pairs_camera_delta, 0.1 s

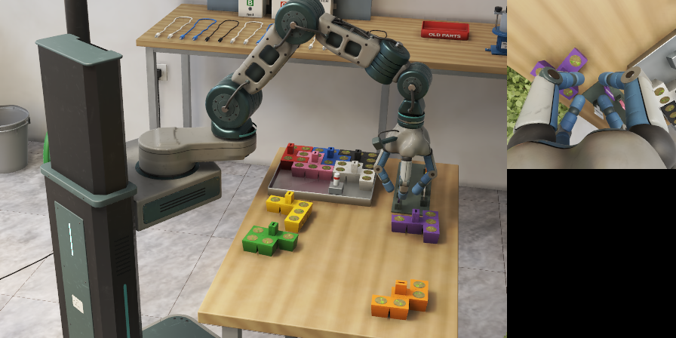R 350 41 1893, -2 90 44, 18 -43 89, 40, tips 0 -29 158, 29 0 157, 0 29 157, -30 0 157. Base. Camera 1740, 1 -90 -43

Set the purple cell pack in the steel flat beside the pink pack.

position x=+17 y=+26 z=-31 rotation rx=-0.3 ry=-0.1 rz=-0.5 grip=+1 thumb thumb_x=+0 thumb_y=+0 thumb_z=+0 index index_x=+0 index_y=+0 index_z=+0 middle middle_x=+0 middle_y=+0 middle_z=+0 ring ring_x=+0 ring_y=+0 ring_z=+0 | base forward=+0 left=+0 turn_left=+0.0
